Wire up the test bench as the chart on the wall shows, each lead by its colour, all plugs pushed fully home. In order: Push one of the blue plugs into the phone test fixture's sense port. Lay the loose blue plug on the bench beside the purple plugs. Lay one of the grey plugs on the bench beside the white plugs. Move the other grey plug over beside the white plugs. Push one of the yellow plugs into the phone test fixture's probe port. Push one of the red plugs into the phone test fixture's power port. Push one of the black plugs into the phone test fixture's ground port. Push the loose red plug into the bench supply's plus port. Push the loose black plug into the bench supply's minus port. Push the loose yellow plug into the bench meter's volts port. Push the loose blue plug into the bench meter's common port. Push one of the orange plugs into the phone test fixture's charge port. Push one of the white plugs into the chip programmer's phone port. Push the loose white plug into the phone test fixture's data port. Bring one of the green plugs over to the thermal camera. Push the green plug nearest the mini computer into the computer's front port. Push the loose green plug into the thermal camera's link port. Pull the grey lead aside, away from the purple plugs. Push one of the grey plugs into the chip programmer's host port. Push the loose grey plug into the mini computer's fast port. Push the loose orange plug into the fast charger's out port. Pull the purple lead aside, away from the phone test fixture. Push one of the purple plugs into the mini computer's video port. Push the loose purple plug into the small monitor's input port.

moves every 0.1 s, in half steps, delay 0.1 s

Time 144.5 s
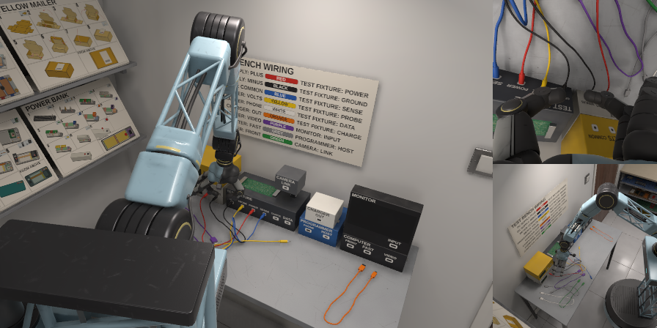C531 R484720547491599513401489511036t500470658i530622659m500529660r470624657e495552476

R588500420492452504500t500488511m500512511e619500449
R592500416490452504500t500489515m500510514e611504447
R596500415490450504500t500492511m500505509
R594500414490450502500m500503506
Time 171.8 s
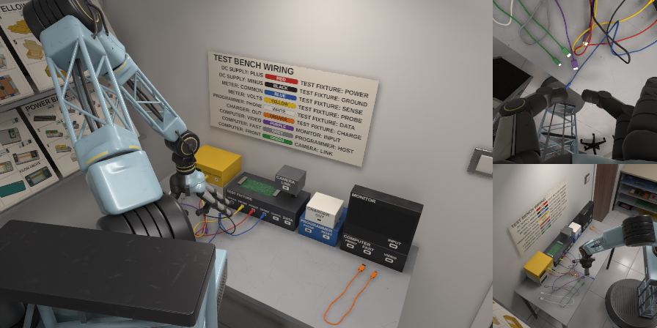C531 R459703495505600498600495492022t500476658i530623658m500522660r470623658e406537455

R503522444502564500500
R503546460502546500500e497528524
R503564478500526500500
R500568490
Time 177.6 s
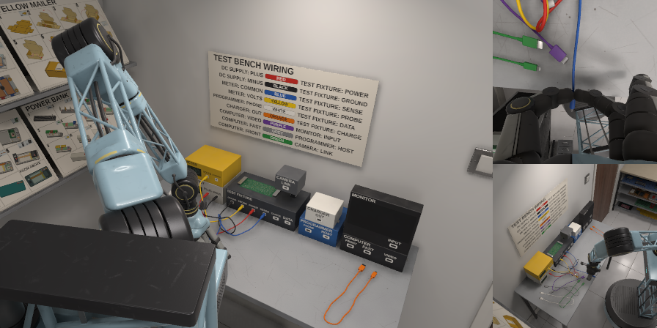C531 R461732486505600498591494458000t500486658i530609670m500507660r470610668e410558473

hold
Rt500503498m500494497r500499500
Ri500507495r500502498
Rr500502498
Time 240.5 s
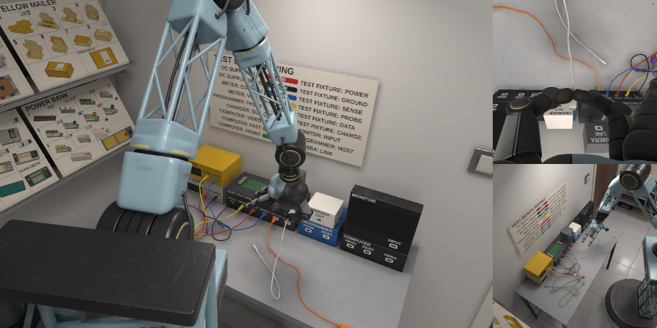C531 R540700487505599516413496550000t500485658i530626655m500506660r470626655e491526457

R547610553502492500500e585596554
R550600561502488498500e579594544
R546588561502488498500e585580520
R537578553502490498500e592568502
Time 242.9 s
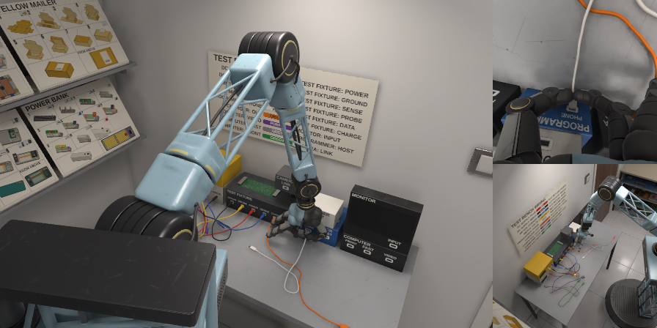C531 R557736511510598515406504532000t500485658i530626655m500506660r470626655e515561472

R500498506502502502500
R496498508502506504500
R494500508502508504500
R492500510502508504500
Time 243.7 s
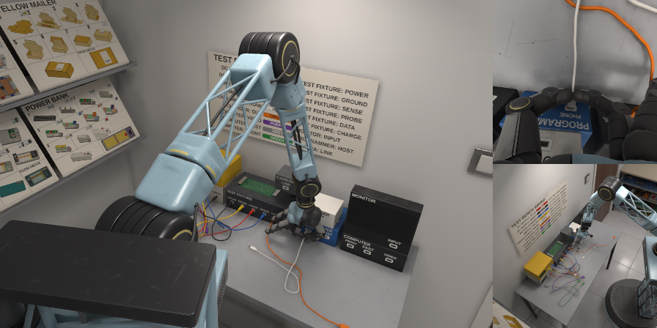C531 R556735512507598516409500542000t500485658i530626655m500506660r470626655e516561472

hold
hold
hold
R502500510
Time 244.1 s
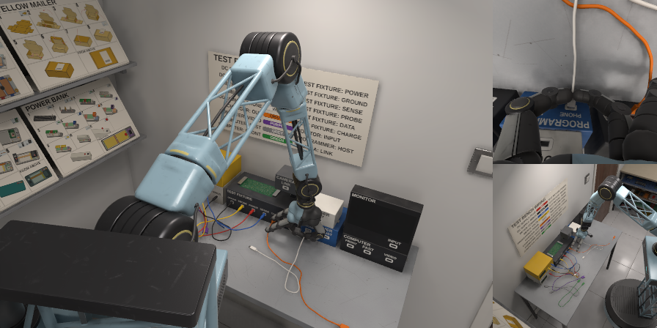C531 R556735512507598516409499542000t500484658i530626655m500506660r470626655e516560471

R504500514
R504500518
R505500520
R507500520
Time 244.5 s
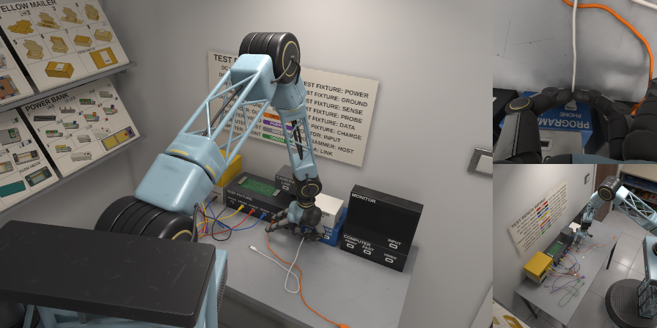C531 R556735513507598516409499542000t500484658i530626655m500506660r470626655e516561472

R507498520t500503499
R506498516
R504496514
hold
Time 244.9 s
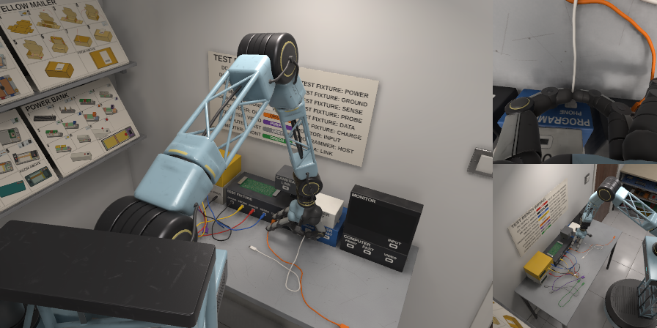C531 R556735514507598516409499542000t500484658i530626655m500506660r470626655e515561472

hold
R502500506
R498502500
hold
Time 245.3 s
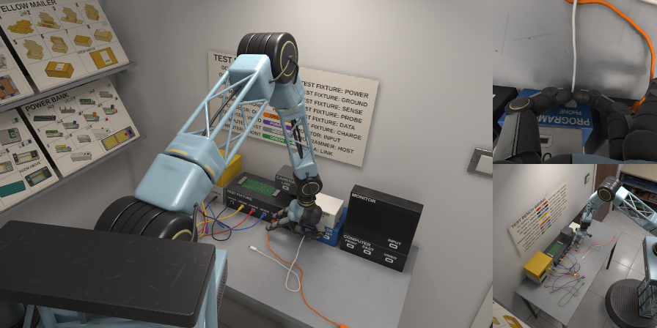C531 R556735514507598517409499542000t500484658i530626655m500506660r470626655e516561472

R498502500
hold
hold
hold
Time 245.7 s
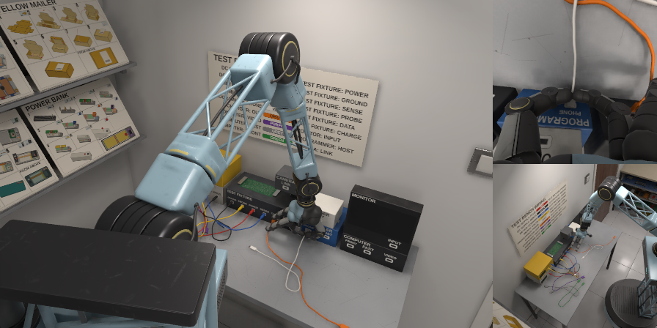C531 R556735514507598517409499541000t500484658i530626655m500506660r470626655e516561472

hold
hold
Rt500502499i500498502m500508500r500498502
Rt500498499m500513499
Rt500494500m500518499
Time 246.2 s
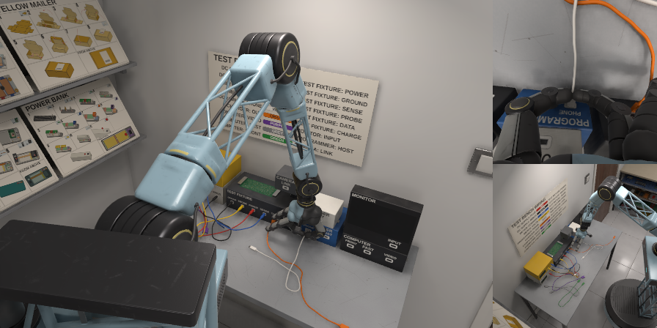C531 R556735514507598517409499541004t500484658i530625656m500511660r470625656e516561472

Rt500490501m500512500
Rt500490501m500505501
R500500498t500496500
hold
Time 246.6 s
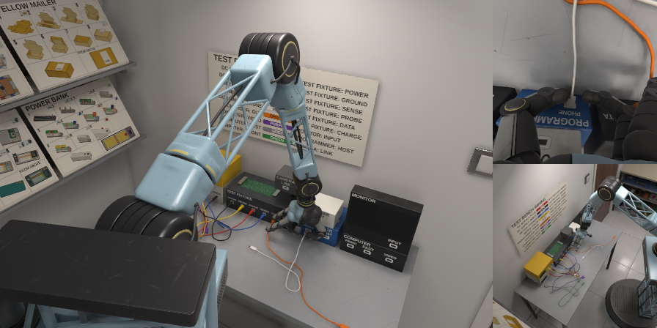C531 R556735514506598517409499541024t500475659i530625657m500522660r470624657e516561472

hold
Rt500501500
hold
R498498498
R498498496
R498496496
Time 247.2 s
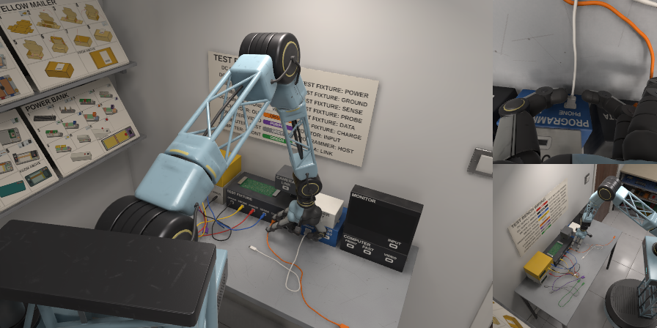C531 R556735514506598517409499541023t500476658i530625657m500522660r470624657e516560471

R498492496
R498474496
R498450498
R486432496498486502500
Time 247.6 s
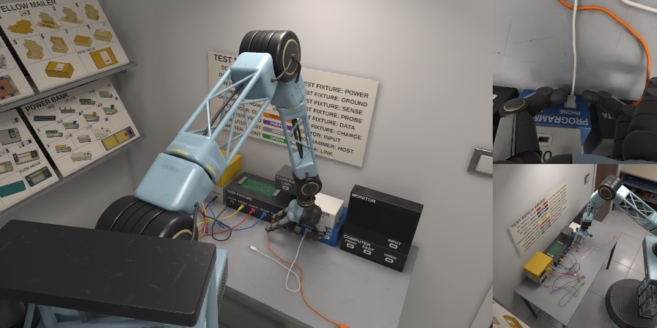C531 R556730513507598517409499541023t500476658i530624657m500522660r470624657e514556470

R462434489496466504500
R444452483492448506500
R433476480490436506500e511468472
R429496480490432506500e527482471
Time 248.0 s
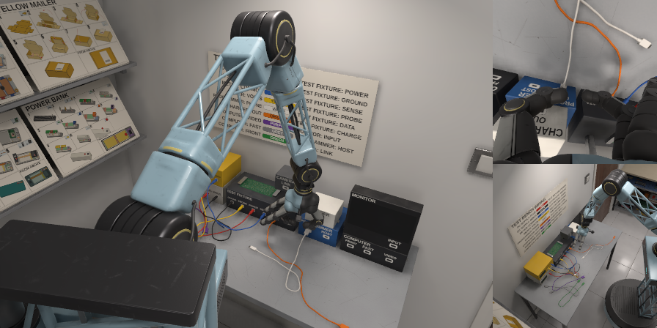C531 R547720510500599514401498516022t500476658i530624657m500522660r470624657e512546465

R429502478490432506500e529490475
R427502478490432506500e518494484
R424500482490432504500e510494490
R425502480488432502500e502496496
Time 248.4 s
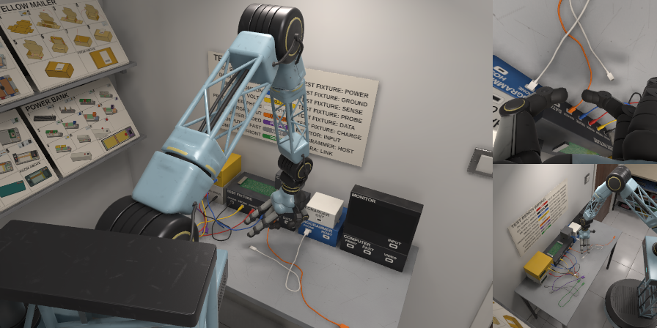C531 R532720506492600506406494468022t500476658i530624657m500522660r470624657e516544461

R425500480488432500500e492498502
R430508482490436500500e486504512
R438524484490446498500e487516522
R458536491492462498500
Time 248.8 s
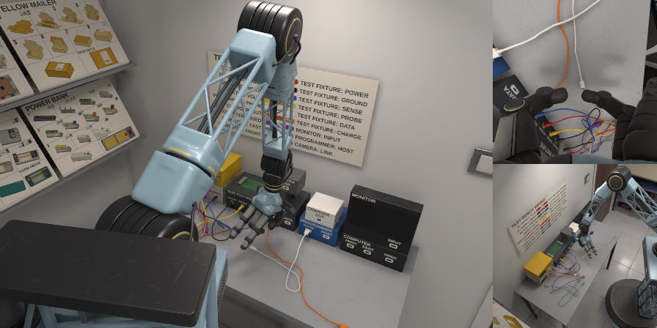C531 R518721501492600495431491429022t500476658i530624657m500522660r470624657e514545463

R480536495
R496524500500496500500
R500512498
hold
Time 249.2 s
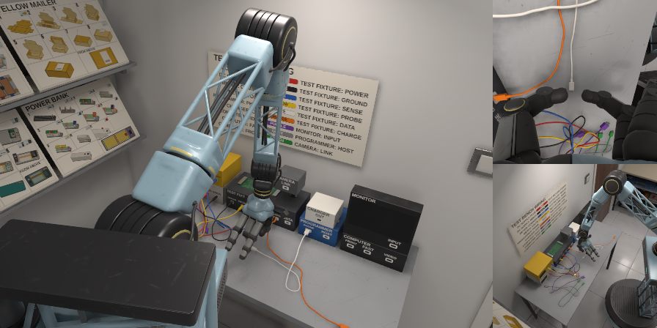C531 R514727500494599492440490421022t500476658i530624657m500522660r470624657e513549466

R500500500
hold
hold
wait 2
R500524498
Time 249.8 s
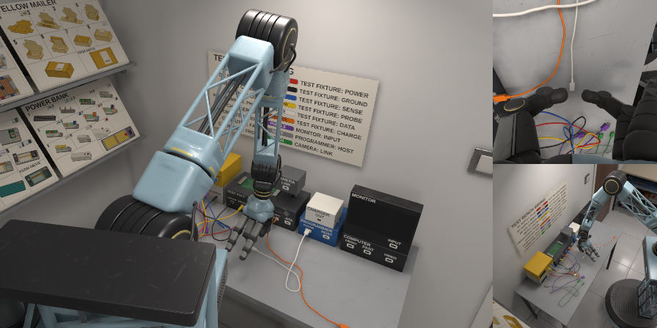C531 R514727501494599492440490421022t500476658i530625657m500522660r470624657e514549466

R500548498500498500500
R500568498
R502566500500496500500
R500548498
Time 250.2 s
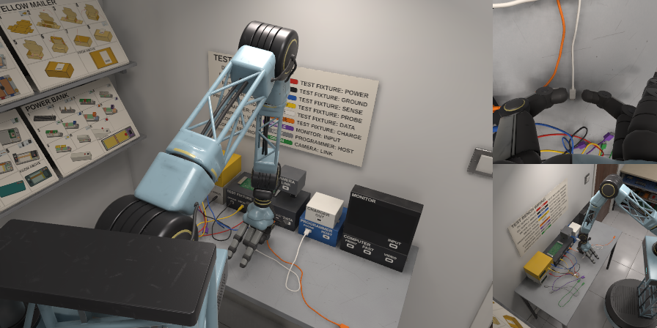C531 R514739500494599491441489420022t500476658i530624657m500522660r470624657e515559471

R500528498
R500516500
R500512498
R500510498
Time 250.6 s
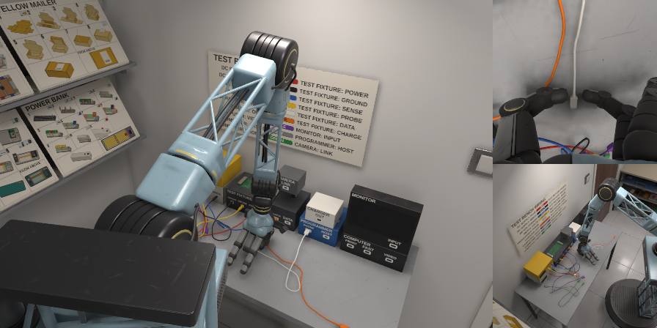C531 R514743500494600492441490420021t500477656i530624657m500522660r470624657e516562473

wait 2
Rt500498503
hold
Rt500498504
Rt500497504
hold
Rt500497504
hold
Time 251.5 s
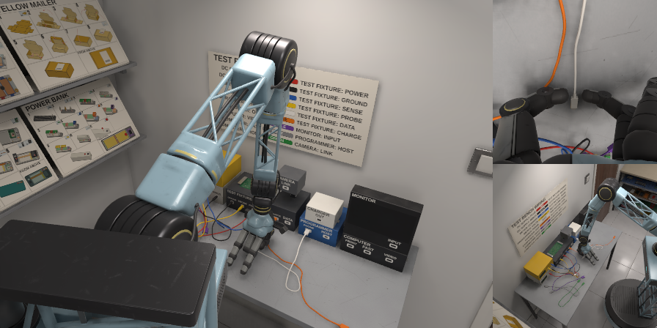C531 R514743500495600493441491420021t500478657i530624657m500522660r470624657e515562473

Rt500499503m500498500
R498508496t500503502m500495500
R496506496t500503501m500495500
Rt500503501m500495500
Rt500503501m500495500
Rm500495500
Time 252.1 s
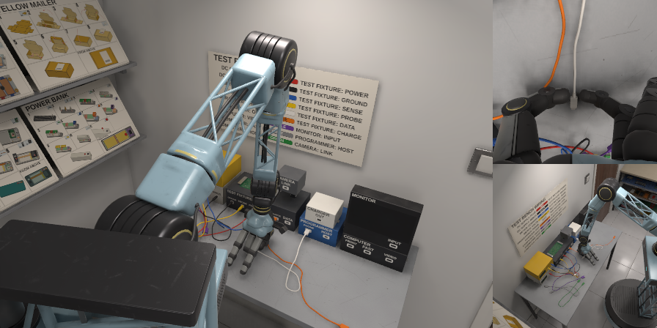C531 R514743500494600492441491420011t500481657i530624657m500515660r470624657e515562473

Rt500502501m500495500
Rt500503501m500495500
Rm500495500
Rt500498501m500499499
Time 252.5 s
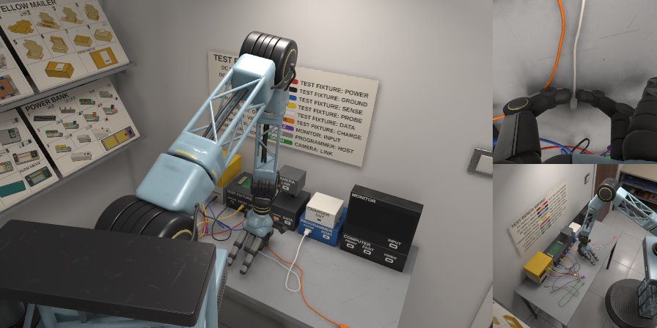C531 R514743500494600492441490420003t500484656i530624657m500510660r470624657e515562473

Rt500500501m500497498r500499501
Rt500502500i500496503m500494497r500495504
Rt500504499i500491507m500493496r500493506
Rm500494497r500493506
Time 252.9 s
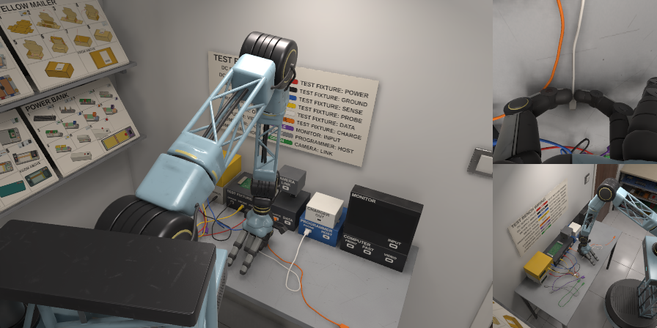C531 R514743500494600492441490420000t500484656i530622659m500506658r470622660e515562473

R500502496i500492506r500492506
R500496496i500492506r500492506
R500488498i500492505r500492506
R500476500t500503500i500492505m500495498r500492505
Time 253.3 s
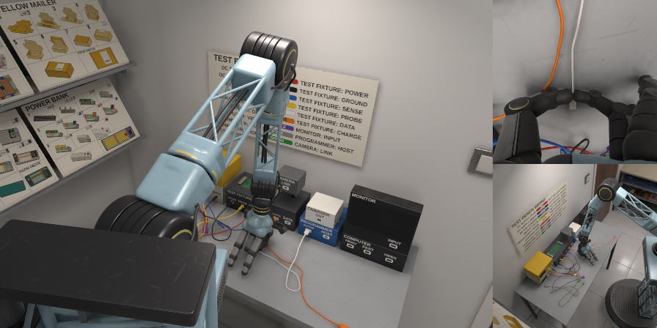C531 R513742500494599492441490420000t500485656i530611668m500506659r470612668e515562472

R500468500t500502500i500492505m500497499
R500466498i500493504m500498499r500499500
R500468500t500502500i500497501m500497499r500499500
R500474500i500501499
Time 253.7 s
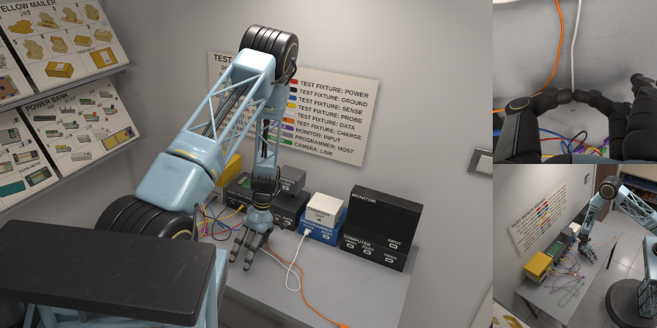C531 R514736500494599492441490420000t500485657i530602673m500507659r470607670e515556470

R500480500i500504498r500499500
hold
R498496500
Ri500501499r500502499
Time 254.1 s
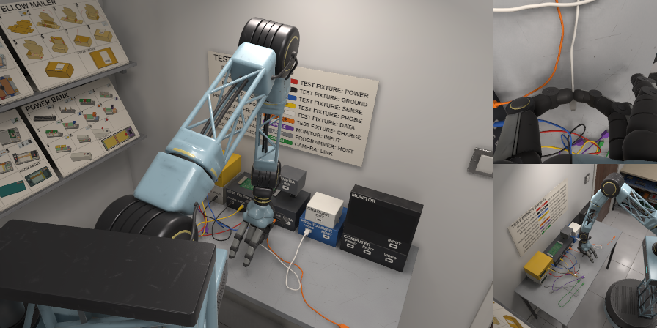C531 R514733500494599492441490420000t500485657i530606671m500507660r470605671e515554468

hold
hold
Rt500503499i500501499m500495498
Rt500505498i500499501m500492496r500498501
Rt500506497i500495503m500491494r500494504
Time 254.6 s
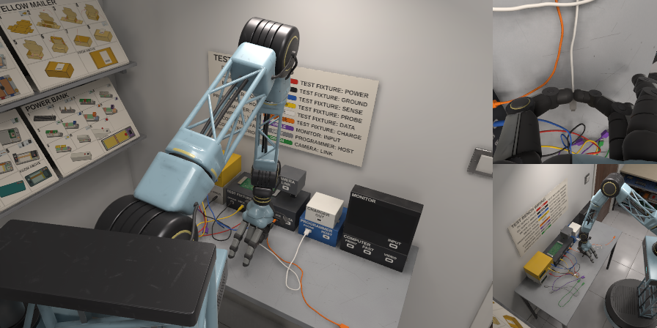C531 R513733500494599492441490420000t500485658i530607670m500506660r470607670e515554468

Ri500493504m500490494r500492504
Rt500506497i500492504r500492504
Ri500493504r500494503
Ri500508496r500508496
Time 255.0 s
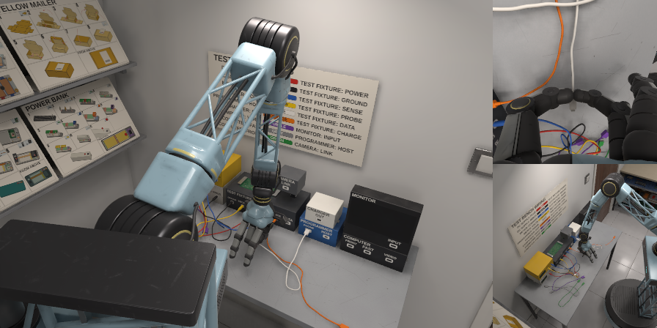C531 R513733500494599492441490420000t500486658i530600674m500506660r470599674e515554468

Ri500512493r500512493
Ri500512493r500512493
Ri500512492r500512492
Ri500512492r500512492
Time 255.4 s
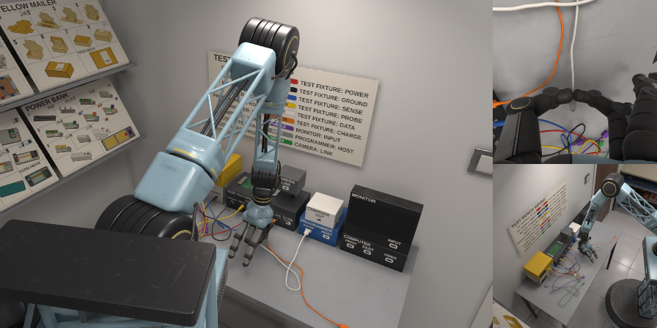C531 R513733500494599492441490420000t500486658i530610668m500506660r470610668e515554468

Ri500511491r500511491
Ri500509492r500510491
Ri500504496
hold
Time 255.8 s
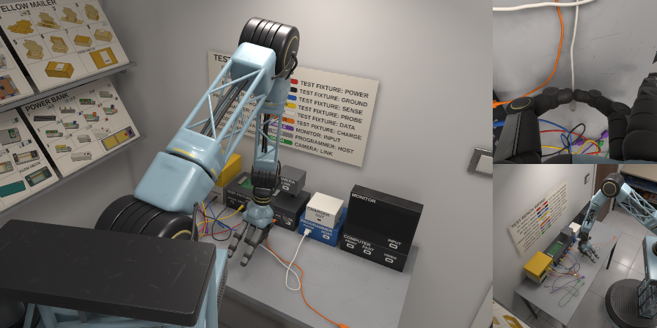C531 R513733500494599492441490420000t500486658i530620661m500506660r470624657e515554468

hold
R508490500502516502500
R514480498502532502500e510482482
R522468499504548502500e515474472
